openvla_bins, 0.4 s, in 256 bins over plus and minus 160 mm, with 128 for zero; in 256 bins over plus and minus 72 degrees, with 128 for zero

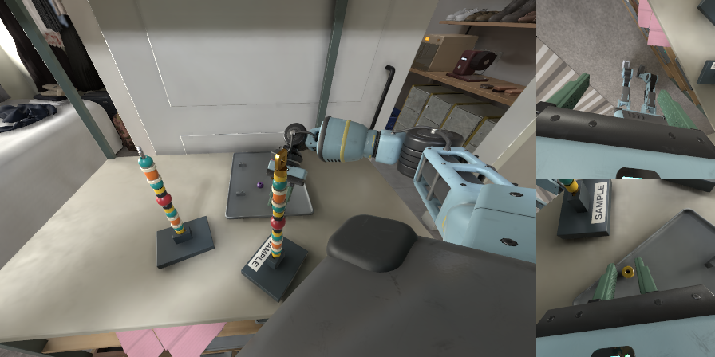R 28 77 578, -29 96 0, -90 -28 33, 31. L -267 176 68, 0 76 65, 73 -44 52, 110. Base. Head -43 40. Camera 465, 0 -76 -65

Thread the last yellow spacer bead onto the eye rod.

128 133 132 128 128 128 71 128 128 128 128 128 128 255 128 128 128 128 128
